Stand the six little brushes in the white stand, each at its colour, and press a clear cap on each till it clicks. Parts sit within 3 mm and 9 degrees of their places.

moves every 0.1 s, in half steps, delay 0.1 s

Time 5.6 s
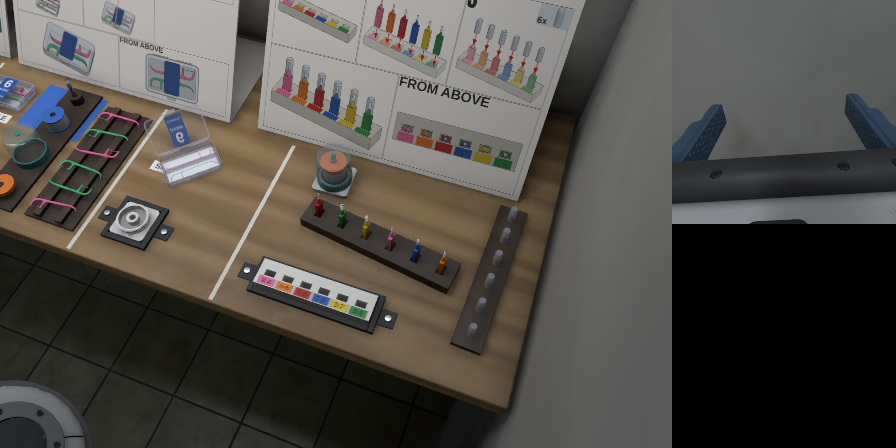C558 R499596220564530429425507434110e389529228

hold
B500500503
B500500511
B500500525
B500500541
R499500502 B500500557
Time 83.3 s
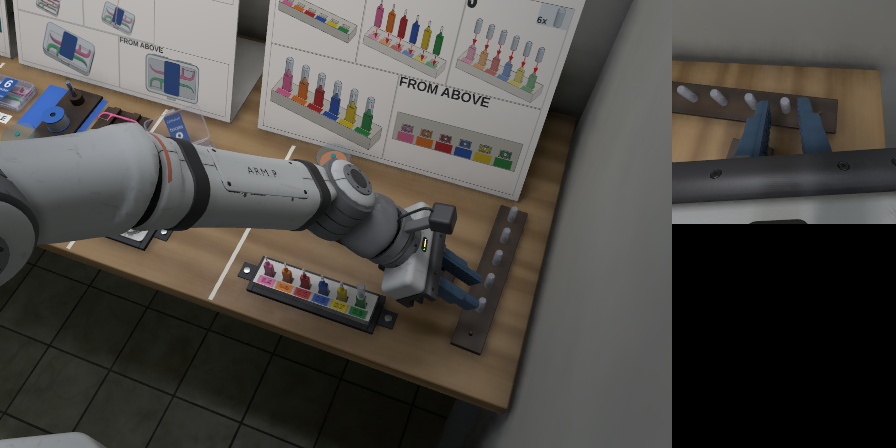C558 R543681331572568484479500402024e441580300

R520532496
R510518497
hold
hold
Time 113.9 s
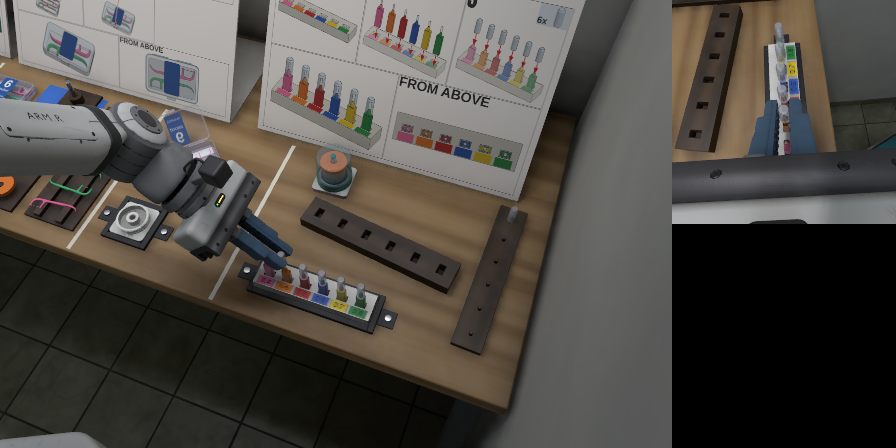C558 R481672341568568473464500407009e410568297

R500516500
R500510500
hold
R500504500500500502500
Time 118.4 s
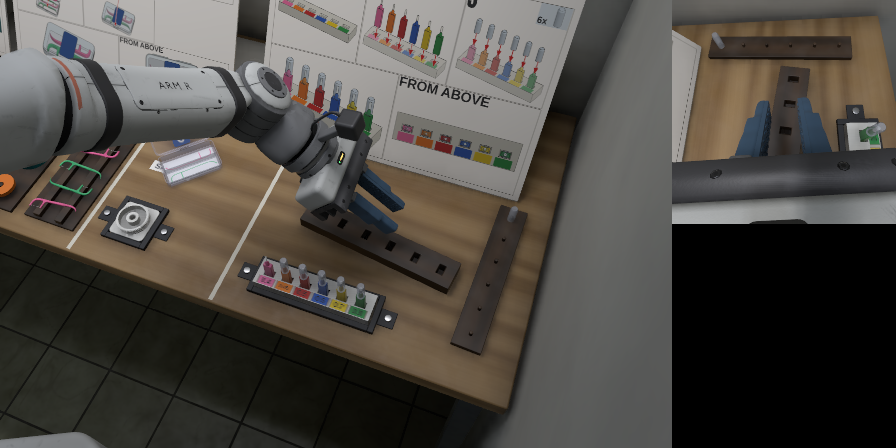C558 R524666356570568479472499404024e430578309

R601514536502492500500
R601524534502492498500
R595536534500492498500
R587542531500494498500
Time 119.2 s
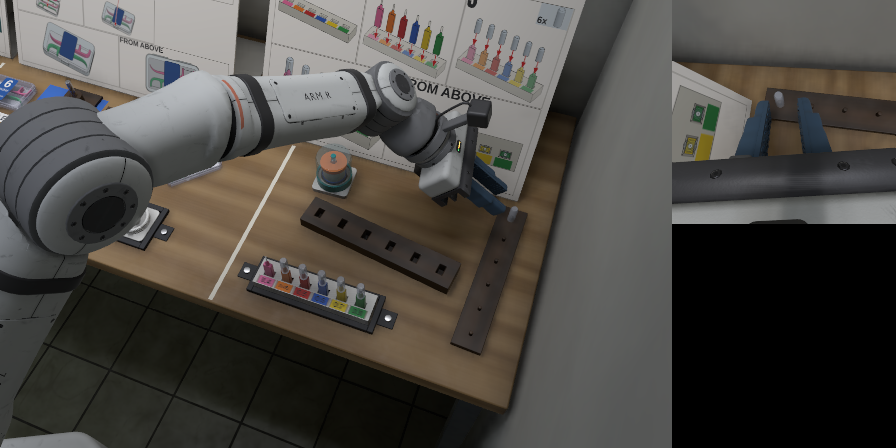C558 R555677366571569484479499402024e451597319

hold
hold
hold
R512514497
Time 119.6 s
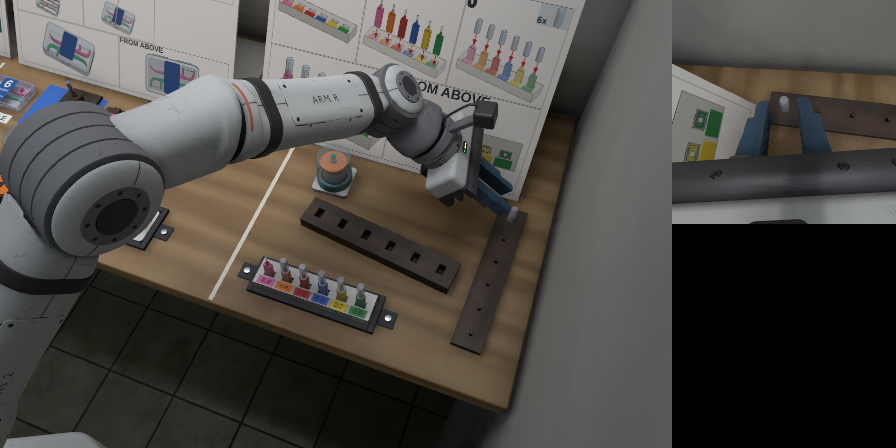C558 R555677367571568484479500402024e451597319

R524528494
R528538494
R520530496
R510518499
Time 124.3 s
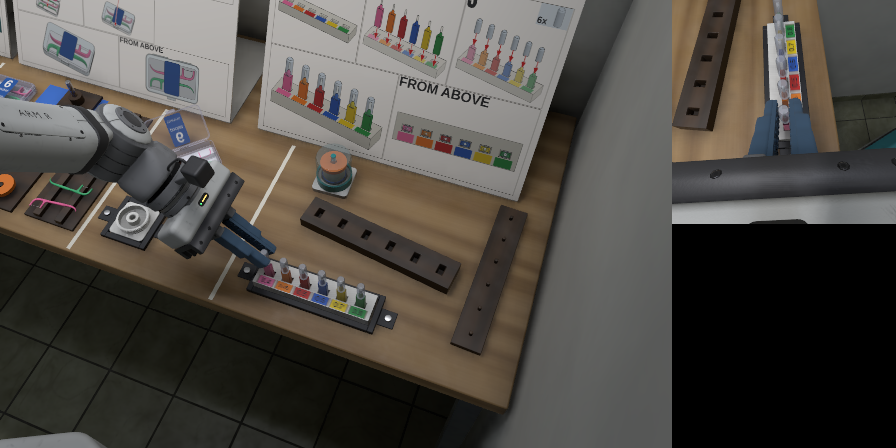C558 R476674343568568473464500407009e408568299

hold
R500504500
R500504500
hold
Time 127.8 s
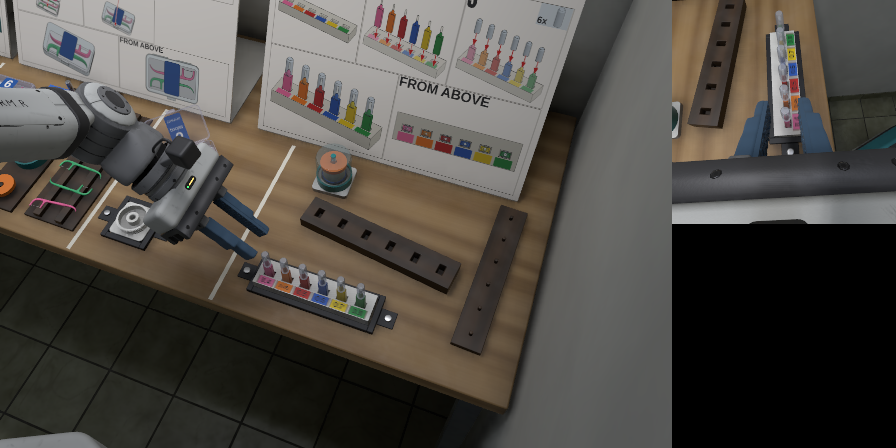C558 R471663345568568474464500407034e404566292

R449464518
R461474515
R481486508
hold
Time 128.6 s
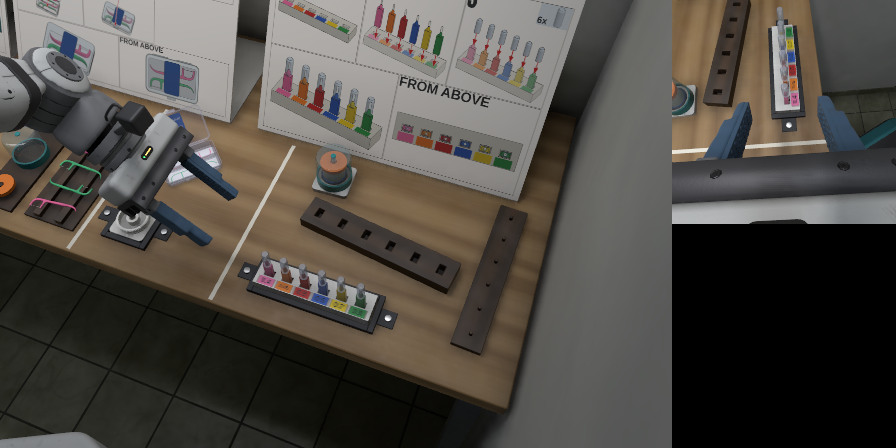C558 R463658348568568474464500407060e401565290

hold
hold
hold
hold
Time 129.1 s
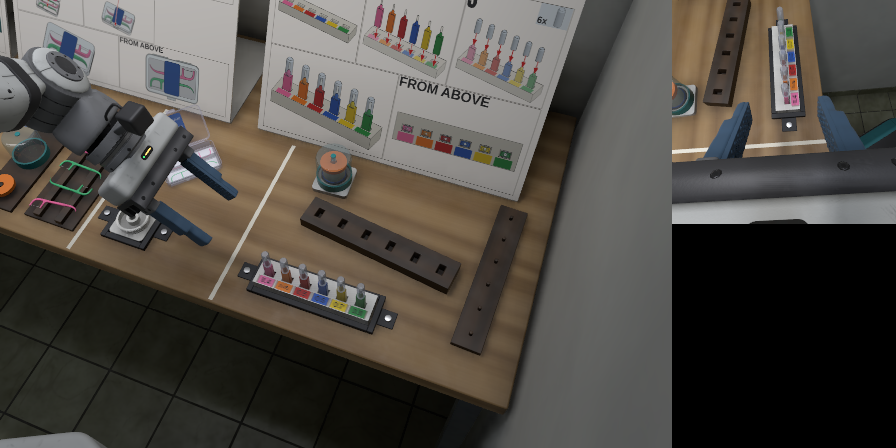C558 R463658348568568474464500407060e401565290

done
